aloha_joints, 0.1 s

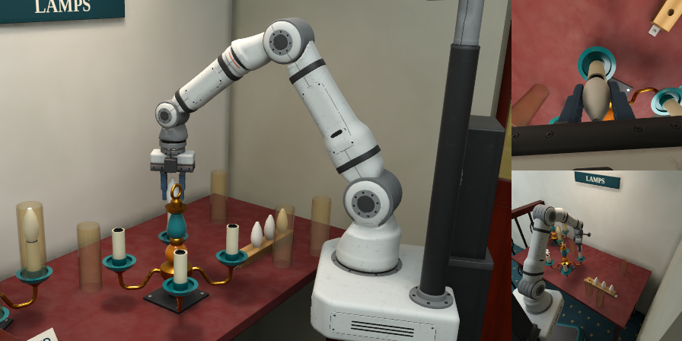R joints 15 29 101 0 51 -113, 577 -135 228, -1 0 -100, -99 -15 0, 33. Torso joints 517. Camera 92 1384 809, 16 -94 -30, -98 -18 4
[0.256, 0.504, 1.759, -0.001, 0.883, -1.977, 0.30, 0.517]

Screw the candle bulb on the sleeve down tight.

[0.255, 0.506, 1.756, 0.002, 0.884, -1.490, 0.26, 0.517]
